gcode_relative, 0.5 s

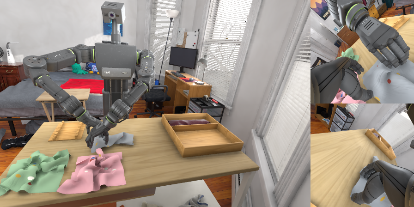R 475 -119 18, 0 0 -100, 0 100 0, 51, tips 13 7 104, 18 71 105, 3 71 105, -11 72 102, -23 73 92. L 583 -96 38, 0 0 -100, 0 100 0, 52, tips 13 -7 104, 18 -71 105, 3 -72 105, -11 -72 102, -22 -71 93. Base. Camera 1227 -29 499, -89 26 -37, 25 96 8

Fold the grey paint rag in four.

T1 G91 G1 X0.6 Y1.7 Z-0.4 A0.0 B0.0 C0.0 S51.6
T2 G91 G1 X-3.1 Y-1.3 Z-16.7 A0.0 B0.0 C0.0 S51.7
